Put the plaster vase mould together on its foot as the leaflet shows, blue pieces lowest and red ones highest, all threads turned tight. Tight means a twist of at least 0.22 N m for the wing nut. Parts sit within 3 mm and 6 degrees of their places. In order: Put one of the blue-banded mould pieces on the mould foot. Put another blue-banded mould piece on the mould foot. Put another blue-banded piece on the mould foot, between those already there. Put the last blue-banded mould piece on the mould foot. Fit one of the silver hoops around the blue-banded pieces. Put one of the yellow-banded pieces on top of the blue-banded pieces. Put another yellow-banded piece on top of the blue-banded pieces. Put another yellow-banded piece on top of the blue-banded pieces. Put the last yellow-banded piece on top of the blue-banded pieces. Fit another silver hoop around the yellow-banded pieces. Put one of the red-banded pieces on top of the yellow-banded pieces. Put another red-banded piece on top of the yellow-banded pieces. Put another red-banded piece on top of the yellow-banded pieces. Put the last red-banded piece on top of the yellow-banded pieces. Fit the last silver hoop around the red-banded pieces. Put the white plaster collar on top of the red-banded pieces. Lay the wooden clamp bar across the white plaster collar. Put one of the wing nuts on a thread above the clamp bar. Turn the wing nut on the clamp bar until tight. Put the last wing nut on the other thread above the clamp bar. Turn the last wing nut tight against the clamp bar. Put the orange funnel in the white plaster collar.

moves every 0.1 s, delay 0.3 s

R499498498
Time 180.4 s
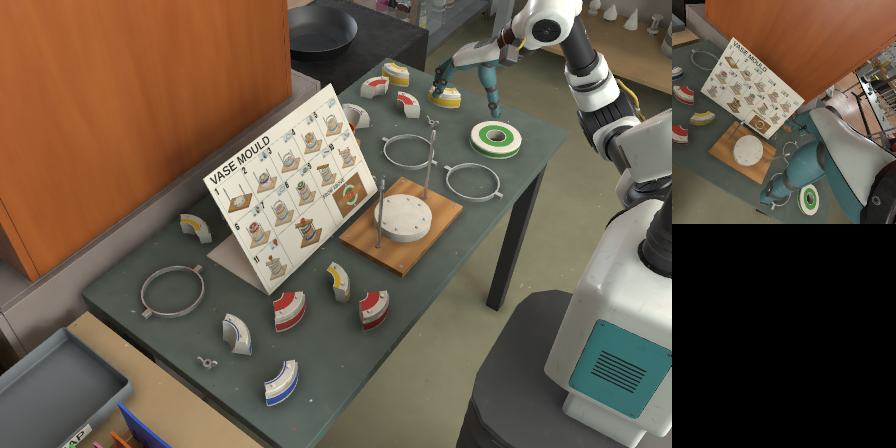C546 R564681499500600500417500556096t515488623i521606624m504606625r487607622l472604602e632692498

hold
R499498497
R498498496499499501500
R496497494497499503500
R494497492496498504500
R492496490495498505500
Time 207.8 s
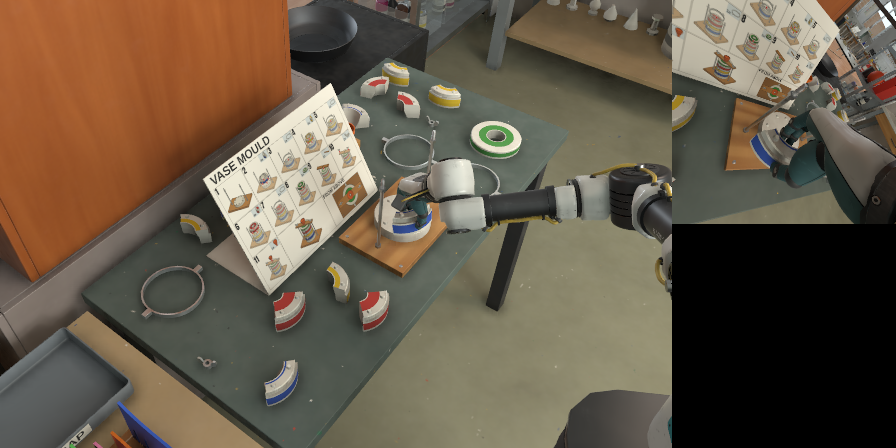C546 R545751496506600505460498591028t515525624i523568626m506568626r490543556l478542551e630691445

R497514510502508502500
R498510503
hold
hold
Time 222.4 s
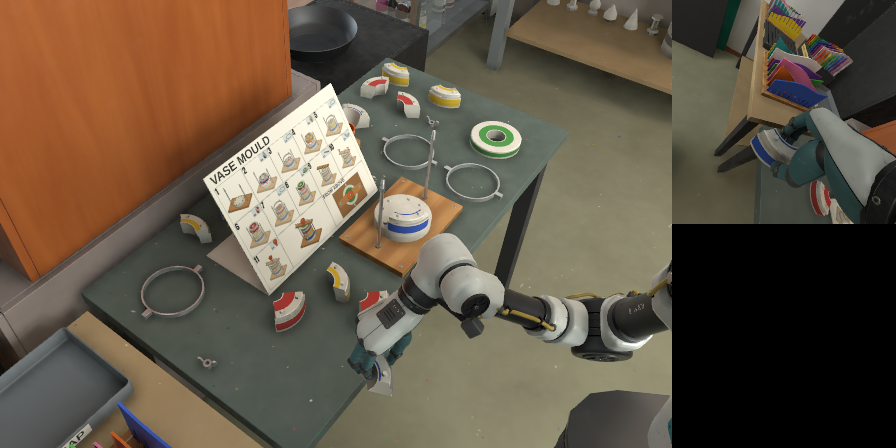C546 R522741397494600501413495452028t515526624i523568625m506569625r490543556l478541551e615731408

B491484509
B490482510
B488481512
Rt500519495i500490498 B487479513
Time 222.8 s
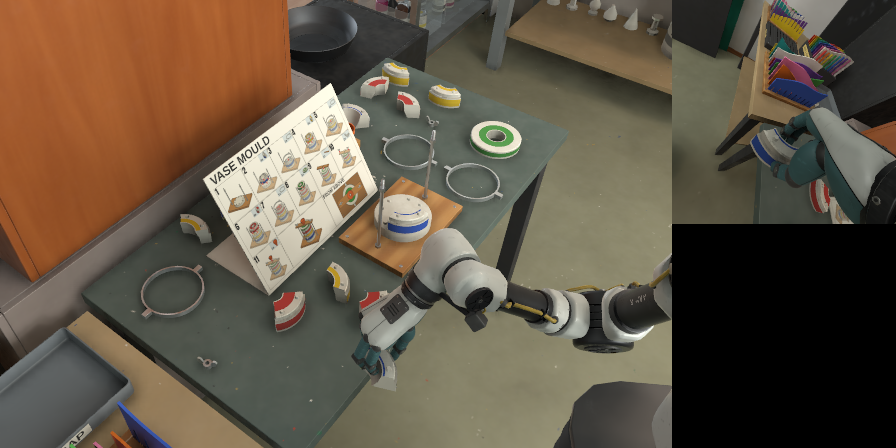C546 R524741399494600501414495450028t515526624i523568625m506569625r490543556l478541551e617731412

B487477514
B486475515
B484474516
B483472517
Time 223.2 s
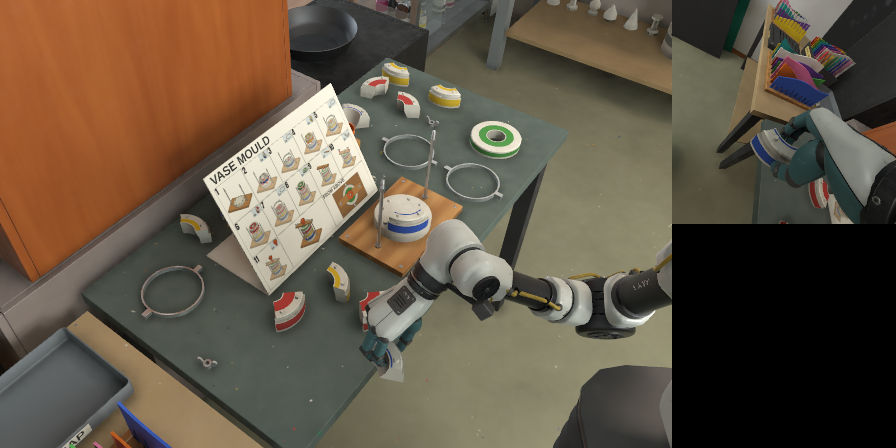C546 R527741404494600500415495447028t514526624i524568626m506569625r490543556l478541551e620731421

B483470518
B482468519
B481467520
B480466520
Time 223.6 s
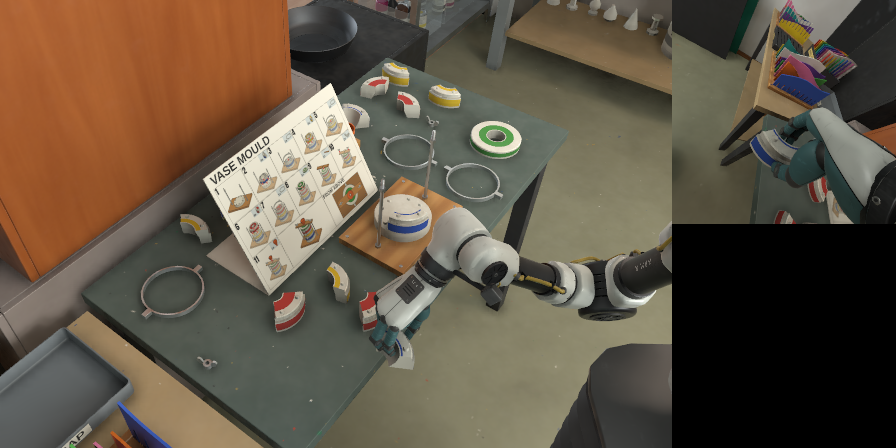C546 R532741410494600500418495443028t514526624i524568626m506569625r490543556l478541551e623731431

Rt502519494 B479465521
B479464522
B478462523
B478461523
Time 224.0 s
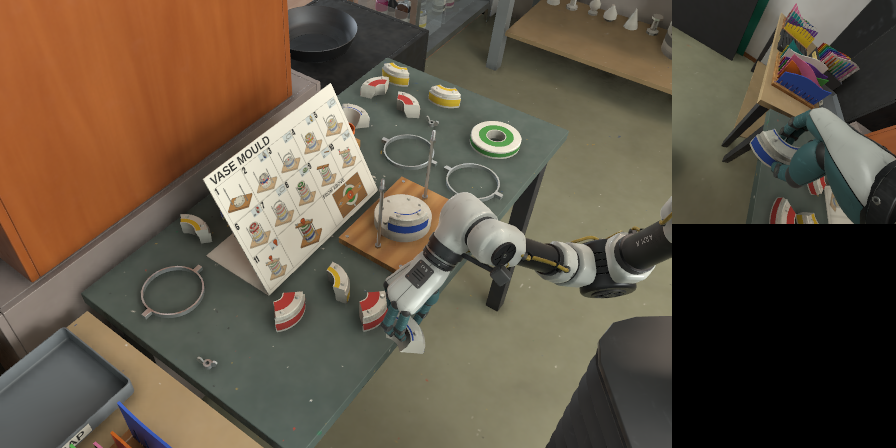C546 R536741418494600500421495438028t514526624i524568626m506569625r490543556l478541551e627731445

B477461524
Rt503518495i499490497 B477460524
B476459525
B476458525
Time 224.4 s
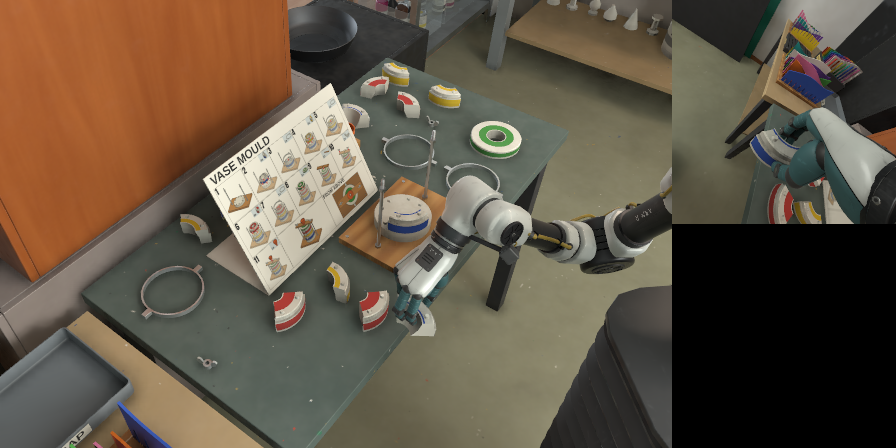C546 R542740427494600499426495433028t514526624i524568626m506569625r490543556l478541551e630731460

B475458525
B475456526
B475456526
B475457526
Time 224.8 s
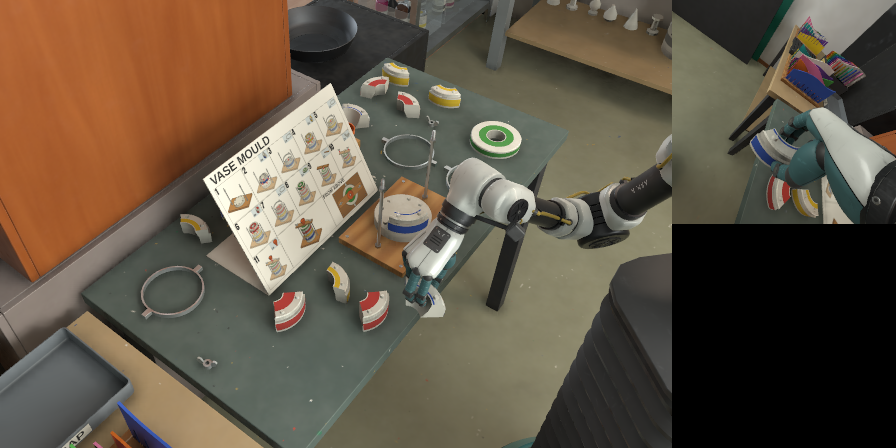C546 R546740437494600499431495428028t515526624i524568625m506569625r490543556l478541551e632731477

B475457526
B475457526
B475456526
B475457526
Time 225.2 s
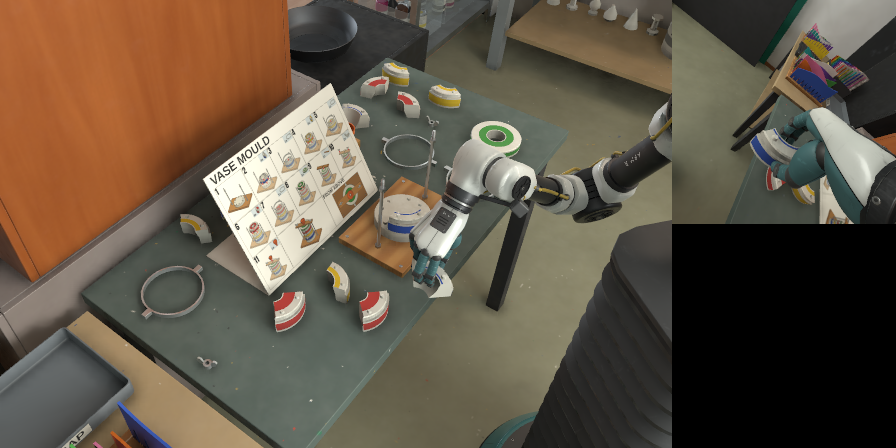C546 R550741449494600498436495423028t515526624i524568625m506569625r490543556l478541551e633731494

B476458526
B476457526
B476458525
B476459524
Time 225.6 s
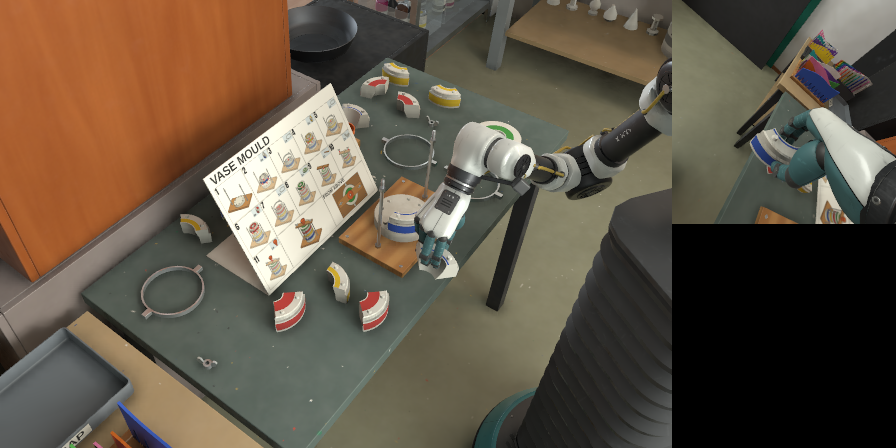C546 R554740460494600498442495418028t515526624i524568625m506569625r490543556l478541551e632731512

B477460524
B477460524
B477461524
B478462523
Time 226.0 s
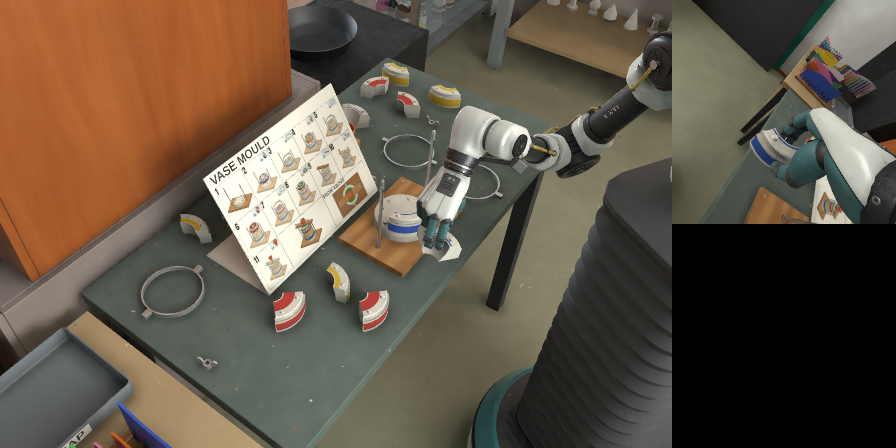C546 R556741472494600498448495414028t515526624i524568625m506569625r490543556l478541551e631731528

B479463522
B480465521
B480467520
B481468519
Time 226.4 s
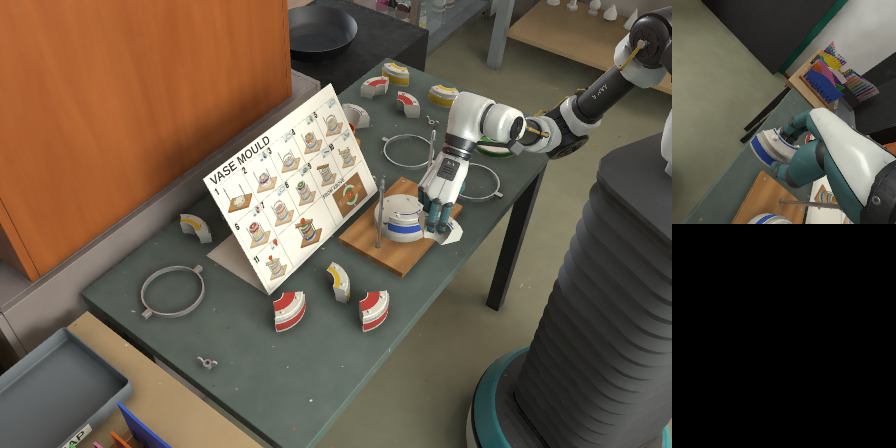C546 R557740482494600497454495411028t515526624i524568625m506569625r490543556l478541551e628731544

B482469519
B483470518
B483472517
B485474515
